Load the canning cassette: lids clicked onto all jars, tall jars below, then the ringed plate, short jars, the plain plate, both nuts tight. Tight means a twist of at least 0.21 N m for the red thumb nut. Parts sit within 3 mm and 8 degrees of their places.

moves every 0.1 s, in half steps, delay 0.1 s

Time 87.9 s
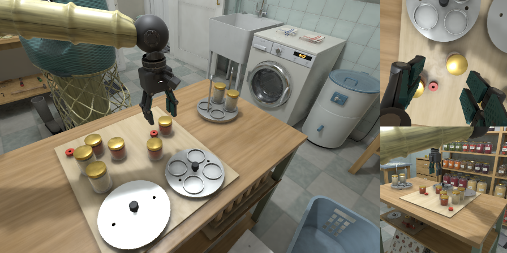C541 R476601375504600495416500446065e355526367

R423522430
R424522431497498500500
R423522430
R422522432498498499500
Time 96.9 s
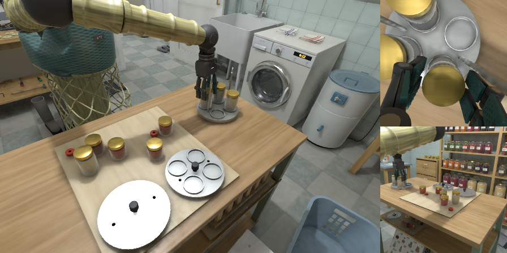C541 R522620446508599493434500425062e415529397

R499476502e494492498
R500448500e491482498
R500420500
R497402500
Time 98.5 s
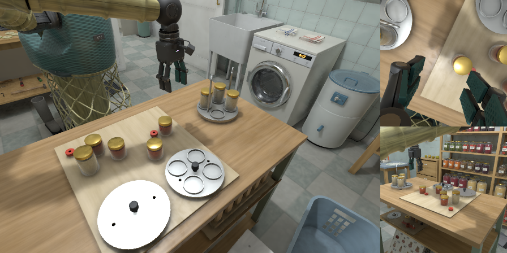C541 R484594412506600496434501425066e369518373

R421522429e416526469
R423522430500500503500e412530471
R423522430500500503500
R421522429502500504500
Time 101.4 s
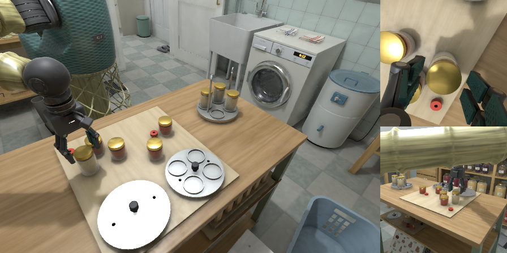C541 R423619356500600500434500425066e304542364

R499528502
R499514502500500500500
hold
R502498501
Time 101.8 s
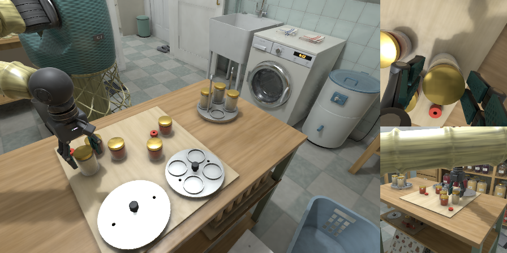C541 R422623356500600500434500425066e304543364

hold
R502500501500500500480
hold
hold
hold
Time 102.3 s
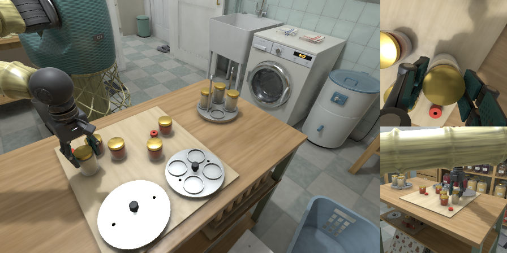C541 R423623356500600500434500425054e305543364

R500494503
R500474503500500500491
R503446503
R514418512500498500500
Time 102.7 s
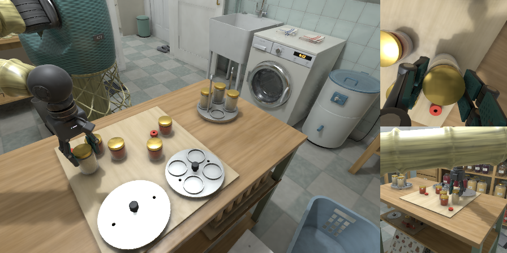C541 R423617356500600500434500425054e304541365

R529402522499494502500
R548408533499492502500
R565422544500490500500e559462498
R577440554500488500500e575464498
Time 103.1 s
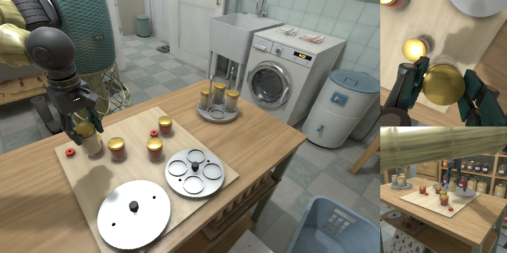C541 R432599362500600500438500421054e312533364

R585454558500488500500e587464500
R586460559500488500500e590464502
R588462560500486500500e589464506
R588462560500486500500e589468509
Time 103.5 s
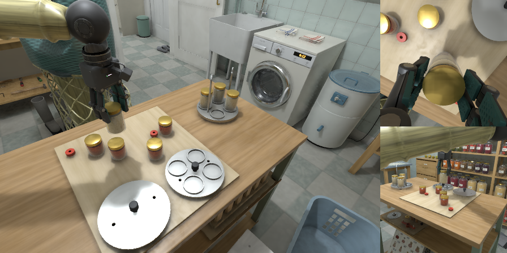C541 R451590375499600500446500416054e332525365

R586462559500486500500
R586462559498486499500
R588462560500486497500
R588462560501486498500
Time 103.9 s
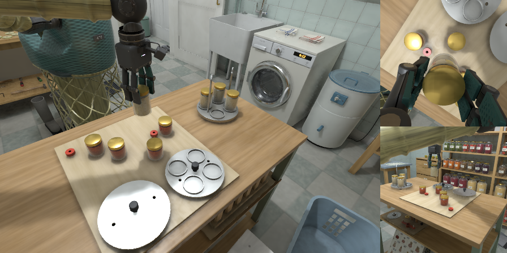C541 R470582388500600500455500410054e352519369

R586462559500488500500
R586464559498488499500
R588464560498486499500
R586462562501486498500
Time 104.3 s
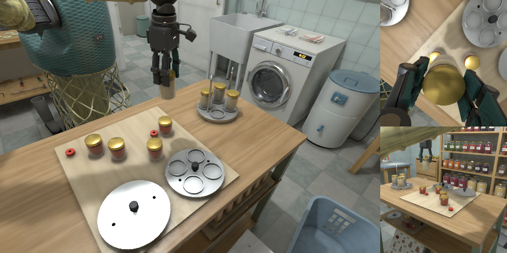C541 R489575400499600500465500406054e372513376

R588462560501486498500
R586462559498486499500
R586462559498486499500
R586462559498488499500
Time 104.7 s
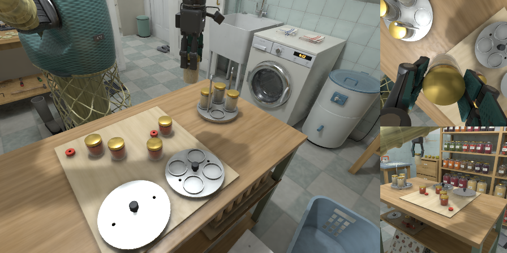C541 R508566413499600500475500403054e391510387

R586466559498488499500
R588474560498486499500
R586490559501486498500
R571528549501488498500
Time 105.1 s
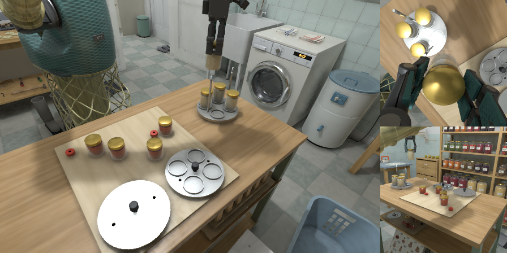C541 R527561426499600501485500401054e410509401

R553568537498492499500
R528596516
R509606505
R498610499
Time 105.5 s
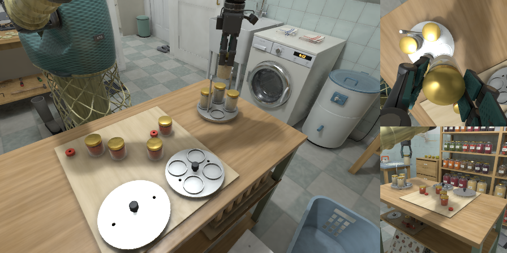C541 R535580431499600500488500401054e418518404

R497610497501500498500
R498608499
R497604500
R497582500
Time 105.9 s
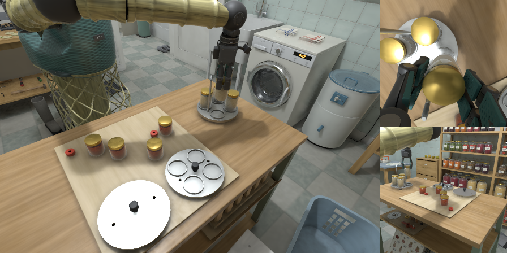C541 R535604431500600500488500401054e420530400

R499556502
R500526500
R499508502
hold
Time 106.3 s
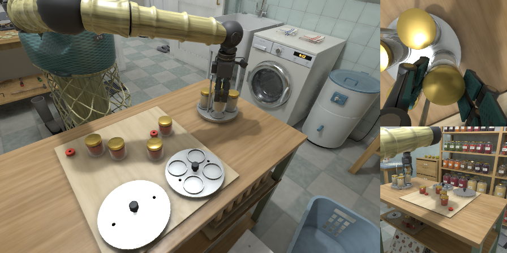C541 R535612431500600500488500401054e420534400

hold
hold
hold
R500510500
R499524502
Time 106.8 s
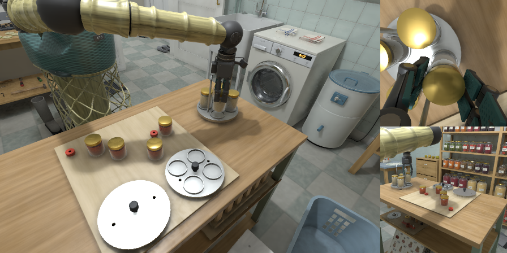C541 R535613431500600500488500401054e420534400

R499530502
R500526500
R500520500
R499514502
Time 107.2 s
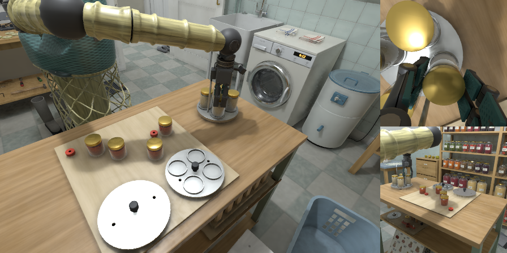C541 R535619431500600500488500401054e421537400

R499506502
hold
hold
R500502500500500500510
R500502500500500500508
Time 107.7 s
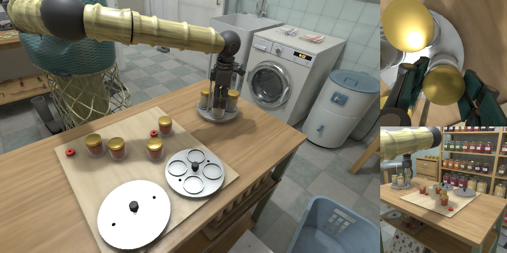C541 R535620431500600500488500401054e421538399

hold
hold
R500486500
R500462500
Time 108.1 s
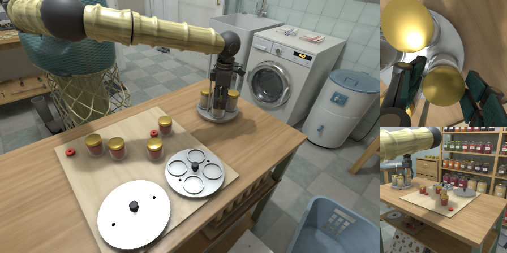C541 R535620431500600500488500401062e421538399

R499432502
R499406502
R495396488499502502476
R488402464499508502500
